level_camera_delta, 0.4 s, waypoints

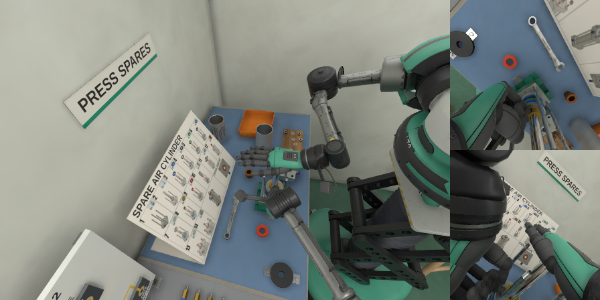R 71 577 394, -43 90 10, -86 -44 24, 30, tips 55 104 74, 27 143 97, 4 153 101, -18 144 98, -40 123 85. L 103 632 372, 21 42 88, 10 -91 41, 0, tips 21 -44 80, 17 -49 125, 6 -44 75, -10 -40 66, -22 -39 60. Base. Camera 729, -7 74 67, 100 10 0

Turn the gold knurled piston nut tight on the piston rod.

R501509501501500502501t500500500i500499500r500500500l500500500 L489501513501487499500t500499500i500501500m500500500r500500500l500500500 B500500500
